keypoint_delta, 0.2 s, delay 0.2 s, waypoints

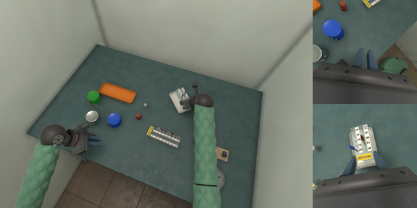R 173 853 514, -21 83 52, 93 1 36, 49. L -267 800 259, 53 84 15, 27 0 -96, 14. Camera 923, 1 86 50, 100 -1 0

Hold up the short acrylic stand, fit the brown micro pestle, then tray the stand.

R499516500510500504492500497 L499500500501500500501500500
